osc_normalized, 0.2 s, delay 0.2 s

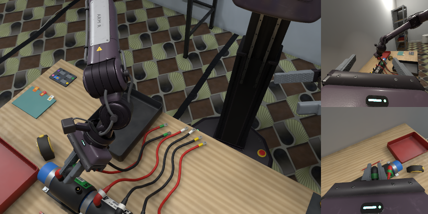R 689 -329 208, 61 -41 -68, -55 -83 0, 17. L 464 77 456, 41 -91 -7, -85 -36 -39, 110. Camera 889 -1 875, -56 -24 -79, -39 92 0

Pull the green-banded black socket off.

[0.000, 0.001, 0.000, 0.000, 0.000, 0.000, 1.00, -0.001, 0.001, 0.000, 0.000, 0.000, 0.000, -1.00]
